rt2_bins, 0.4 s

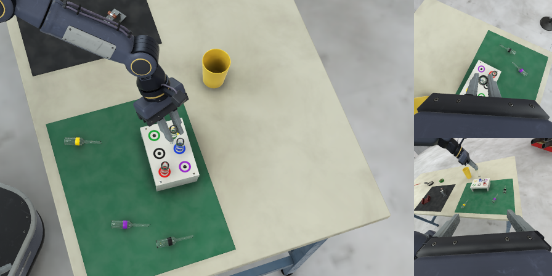R 393 -79 290, 43 70 -56, 77 -61 -18, 110. L 634 311 187, 44 -27 -86, -52 -86 1, 19. Camera 806 -263 1597, -6 38 -92, 94 33 8

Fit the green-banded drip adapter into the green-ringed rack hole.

0 128 128 128 128 128 128 0 91 147 109 128 126 180 219
